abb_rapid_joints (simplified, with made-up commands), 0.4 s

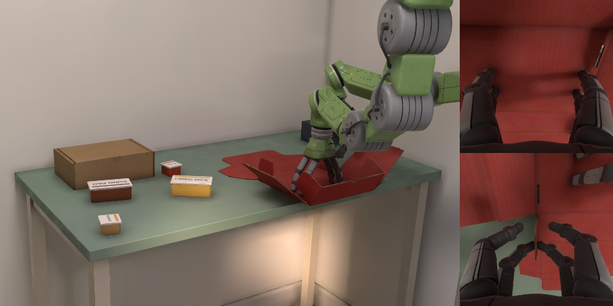R joints -8 25 36 34 141 117 57, 618 -126 62, 0 0 -100, -2 100 0, 40, tips 19 -28 146, 18 28 147, -18 7 146, -18 -7 146. L joints -22 4 42 50 40 -119 -27, 510 20 14, 0 0 -100, -1 100 0, 126, tips 19 75 146, 18 -75 147, -18 -75 146, -18 75 146. Torso joints 738. Base. Camera -756 1196 634, 79 -54 -30, -55 -83 3
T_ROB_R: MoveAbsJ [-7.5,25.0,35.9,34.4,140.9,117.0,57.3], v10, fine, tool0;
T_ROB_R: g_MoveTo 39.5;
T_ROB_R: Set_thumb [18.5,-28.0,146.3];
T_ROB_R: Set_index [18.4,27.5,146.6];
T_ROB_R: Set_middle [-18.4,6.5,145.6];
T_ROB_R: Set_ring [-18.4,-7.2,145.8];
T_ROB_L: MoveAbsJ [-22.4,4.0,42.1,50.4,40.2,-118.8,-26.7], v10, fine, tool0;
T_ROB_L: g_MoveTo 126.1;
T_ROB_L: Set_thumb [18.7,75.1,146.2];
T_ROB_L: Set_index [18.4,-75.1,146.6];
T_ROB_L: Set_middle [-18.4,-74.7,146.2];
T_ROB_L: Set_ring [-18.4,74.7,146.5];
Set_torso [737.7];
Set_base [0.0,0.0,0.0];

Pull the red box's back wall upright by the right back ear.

T_ROB_R: MoveAbsJ [-8.0,16.0,44.4,39.1,137.0,123.7,53.9], v100, fine, tool0;
T_ROB_R: g_MoveTo 40.0;
T_ROB_R: Set_thumb [18.5,-28.4,146.5];
T_ROB_R: Set_index [18.4,27.9,146.7];
T_ROB_R: Set_middle [-18.4,-10.3,136.8];
T_ROB_R: Set_ring [-18.4,8.6,137.7];
T_ROB_L: MoveAbsJ [-22.3,4.2,40.6,50.3,39.4,-116.7,-28.1], v20, fine, tool0;
T_ROB_L: g_MoveTo 119.6;
T_ROB_L: Set_thumb [17.7,68.1,148.2];
T_ROB_L: Set_index [18.4,-71.1,147.5];
T_ROB_L: Set_middle [-18.4,-71.7,147.2];
T_ROB_L: Set_ring [-18.4,69.7,147.5];
Set_torso [736.8];
